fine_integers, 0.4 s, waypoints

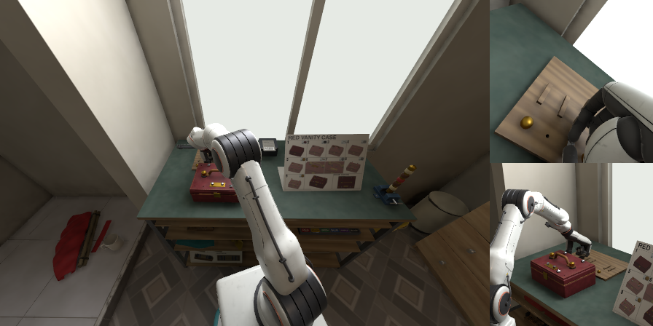R 788 114 18, -11 -1 -99, 93 -35 -10, 0, tips 25 51 154, 26 80 157, 9 62 92, -14 58 82, -30 58 74. Base. Camera 22 132 708, 70 -22 -68, -30 -95 0
78794,11361,1755,-25404,-17563,1483,0,2456,5090,15435,2622,8042,15667,934,6160,9219,-1372,5850,8191,-3044,5813,7439,0,0,0

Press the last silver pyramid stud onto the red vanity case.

78732,11391,6643,-24101,-19438,1533,0,2442,5531,15219,2621,7672,15443,934,6392,8851,-1472,6050,7991,-3044,5913,7239,-3,4,0
